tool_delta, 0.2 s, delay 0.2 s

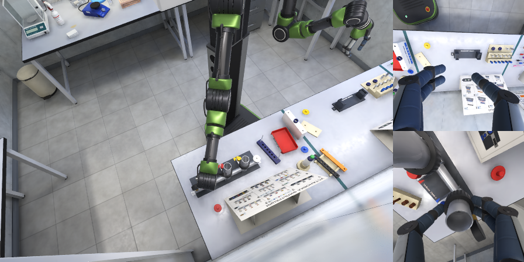R -46 1105 314, -1 100 -1, -7 -1 -100, 48, tips 0 -34 145, 12 31 146, -12 32 147. L 716 832 878, 17 98 -11, 92 -12 36, 48, tips 0 33 145, 12 -32 147, -12 -32 146. Base. Camera 1218, -9 87 48, 99 10 0

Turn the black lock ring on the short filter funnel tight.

R498502500502499619485t500514497i500490498m500490498 L500500500500500500501t500500500i500500500m500499500 B500500500
